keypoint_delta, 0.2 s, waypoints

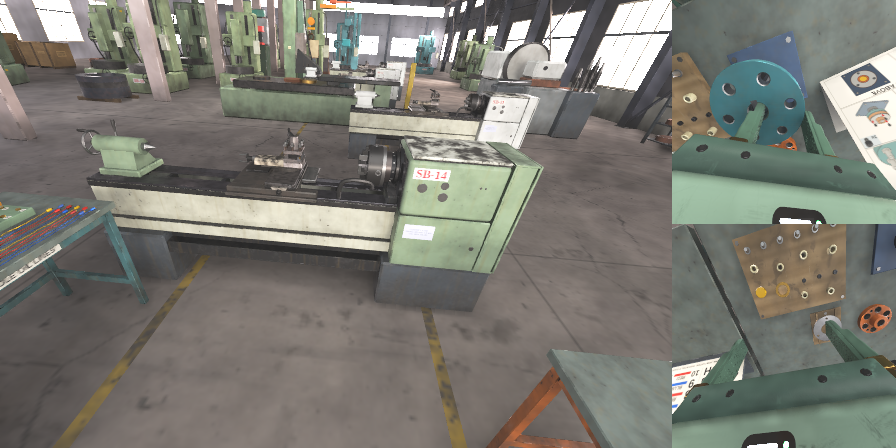R -1703 568 196, 0 100 0, -10 0 -99, 110. L -1678 702 -219, 0 100 0, -58 0 -82, 50. Base. Camera 863, 3 54 84, 100 -6 0

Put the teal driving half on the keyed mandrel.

R500500500 L502500498508502512496500496 B500500500
